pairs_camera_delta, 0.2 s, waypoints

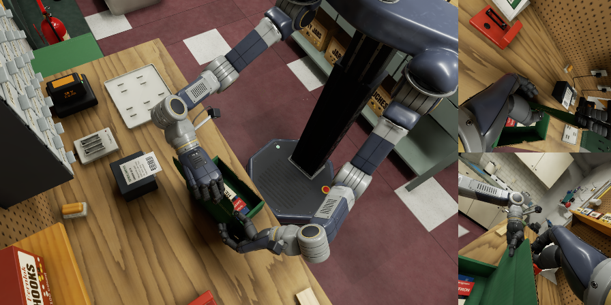R -33 110 809, 19 78 59, 51 44 -74, 0, tips 15 42 124, 24 50 125, 6 50 125, -10 42 60, -21 40 55. L -4 183 870, -65 -57 51, 50 -82 -29, 38, tips 14 -20 124, 21 -72 126, 4 -72 125, -12 -73 122, -27 -75 109. Base. Camera 1899, 5 -47 -88

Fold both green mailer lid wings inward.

R: position x=+12 y=-8 z=+8 rotation rx=-1.8 ry=-1.7 rz=+2.5 thumb thumb_x=+1 thumb_y=+8 thumb_z=-3 index index_x=-1 index_y=-4 index_z=-2 middle middle_x=+0 middle_y=-3 middle_z=-2 ring ring_x=+0 ring_y=+0 ring_z=+1 little little_x=+1 little_y=+0 little_z=+0 | L: position x=+1 y=+0 z=+0 rotation rx=-0.1 ry=-0.1 rz=+0.0 grip=-1 thumb thumb_x=+1 thumb_y=-1 thumb_z=+0 index index_x=+0 index_y=+0 index_z=+0 middle middle_x=+0 middle_y=+0 middle_z=+0 ring ring_x=+0 ring_y=+0 ring_z=+0 little little_x=+0 little_y=+1 little_z=+0 | base forward=+0 left=+0 turn_left=+0.0
